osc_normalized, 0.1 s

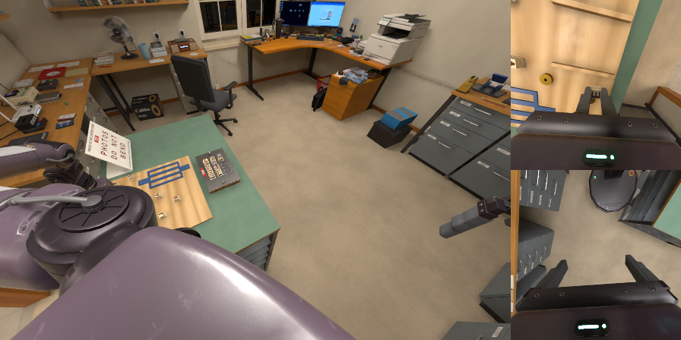R 387 -216 380, 0 0 -100, 0 100 0, 110. L 53 708 55, 0 0 -100, -94 35 0, 18. Base. Head 35 50. Camera 116 48 662, 52 37 -77, 57 -82 0

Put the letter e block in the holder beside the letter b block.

[0.000, 0.000, 0.000, 0.000, 0.000, 0.000, -1.00, 0.086, -0.041, 0.052, 0.001, 0.001, -0.006, 0.81, 0.000, 0.000, 0.000, 0.000, 0.000]
